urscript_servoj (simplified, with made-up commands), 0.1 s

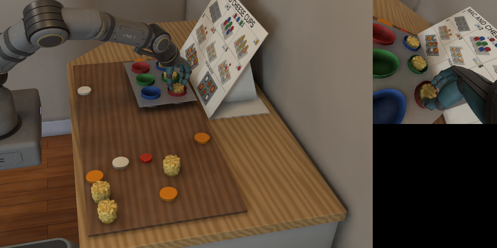R joints 37 48 55 91 -33 28 -14, 585 89 64, 0 0 -100, 81 58 0, 37, tips 12 14 105, 18 64 105, 3 64 105. Torso joints 532. Base. Camera 286 -1123 788, 22 79 -57, 97 -25 3
servoj([0.6522, 0.8357, 0.9668, 1.5912, -0.5801, 0.4854, -0.2424])
rq_move(137)
set_thumb([0.012, 0.014, 0.105])
set_index([0.018, 0.064, 0.105])
set_middle([0.003, 0.064, 0.105])
set_torso([0.532])
set_base([0.000, 0.000, 0.0000])

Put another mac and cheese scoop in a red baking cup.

servoj([0.6531, 0.8359, 0.9660, 1.5920, -0.5807, 0.4839, -0.2429])
rq_move(121)
set_thumb([0.012, 0.011, 0.105])
set_index([0.018, 0.067, 0.105])
set_middle([0.003, 0.067, 0.105])
set_base([0.000, 0.000, 0.0002])
